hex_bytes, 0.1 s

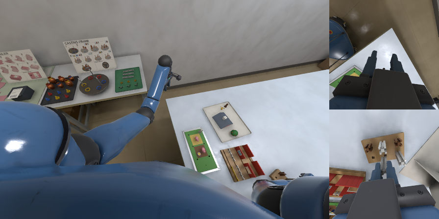R 735 754 -33, 0 100 0, 52 0 -86, 15. L 13 599 568, 5 99 11, 53 -12 84, 36. Base. Camera 850, 0 85 53, 100 0 0

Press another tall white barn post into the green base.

7BF7217697F781182CFF38008008008008008009CD800800800
